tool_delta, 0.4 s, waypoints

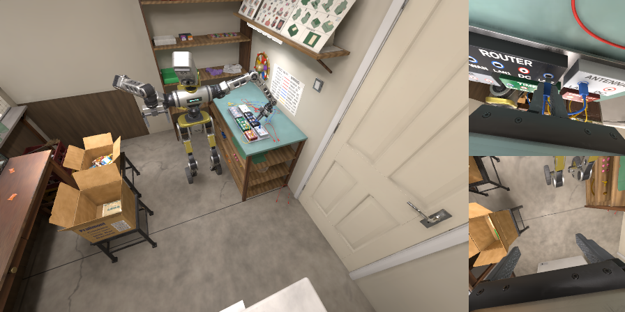R -451 690 906, 0 100 0, 92 0 38, 110. L 233 1001 1388, -60 76 -24, 37 0 -93, 14. Base. Camera 1882, 2 73 68, 100 -2 0

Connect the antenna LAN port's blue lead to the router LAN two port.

R500500500 L506500506500499500486 B500500500
